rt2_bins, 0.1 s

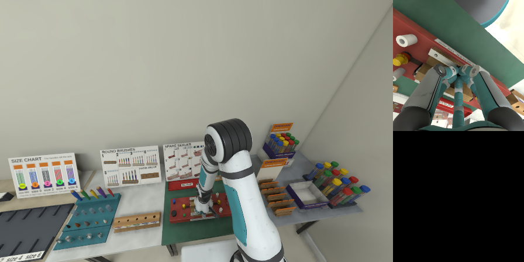R 375 98 89, 0 0 -100, 32 95 0, 10, tips 0 -13 147, 11 -3 147, 7 10 147, -8 11 147, -11 -4 147. Base. Camera 27 177 957, 80 -9 -59, -11 -99 0

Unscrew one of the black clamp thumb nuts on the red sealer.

0 128 128 128 128 129 168 242 128 128 128 128 128 128 128 128 128 128 128 128 128 128 128 128 128 128
